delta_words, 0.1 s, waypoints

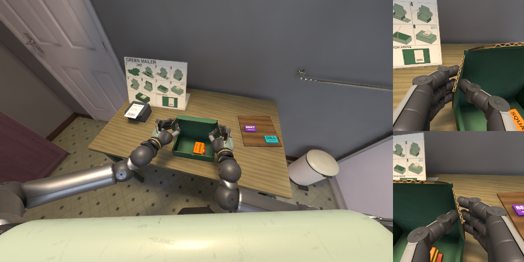R 106 506 374, -2 31 95, 100 1 2, 0, tips 0 -8 144, 23 6 147, 0 8 147, -23 11 146. L -110 510 416, 38 30 87, 91 1 -41, 0, tips 0 9 144, 23 -6 148, 0 -8 146, -23 -10 146. Base. Camera 1460, 0 80 59, 100 0 0

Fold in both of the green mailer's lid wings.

R left 4 up 1 away 1 tipaway 1 cw 5t500505498i500496498m500492497r500497499 L right 8 near 2 ccw 5t500494498i500508497m500505498r500504499 B500500500
